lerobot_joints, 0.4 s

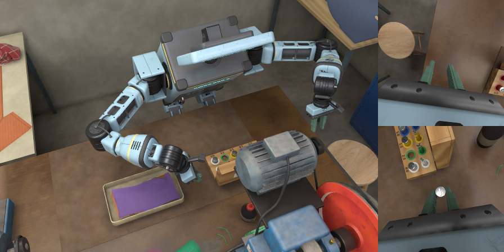R joints 122 56 -78 105 107 -76 -38, 526 -208 91, 3 47 -88, 100 -8 -1, 23. L joints 130 71 -81 116 86 -90 45, 511 360 113, 26 0 -96, 0 -100 0, 32. Torso joints 264. Base. Camera 1134 -468 1239, -58 22 -78, 37 93 -1
{"right_j1.pos": 121.7, "right_j2.pos": 56.5, "right_j3.pos": -78.3, "right_j4.pos": 105.2, "right_j5.pos": 107.3, "right_j6.pos": -76.3, "right_j7.pos": -37.7, "right_grip.pos": 21, "left_j1.pos": 130.1, "left_j2.pos": 70.6, "left_j3.pos": -81.3, "left_j4.pos": 115.7, "left_j5.pos": 86.1, "left_j6.pos": -90.0, "left_j7.pos": 45.0, "left_grip.pos": 29, "t1.pos": 263.9, "forward.pos": 0.0, "left.pos": 0.0, "turn_left.pos": 0.0}

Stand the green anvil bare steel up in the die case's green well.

{"right_j1.pos": 122.4, "right_j2.pos": 59.9, "right_j3.pos": -79.0, "right_j4.pos": 116.8, "right_j5.pos": 99.2, "right_j6.pos": -70.9, "right_j7.pos": -13.4, "right_grip.pos": 0, "left_j1.pos": 130.1, "left_j2.pos": 70.6, "left_j3.pos": -81.3, "left_j4.pos": 115.7, "left_j5.pos": 86.1, "left_j6.pos": -90.0, "left_j7.pos": 45.0, "left_grip.pos": 29, "t1.pos": 263.9, "forward.pos": -0.1, "left.pos": 0.0, "turn_left.pos": 0.0}
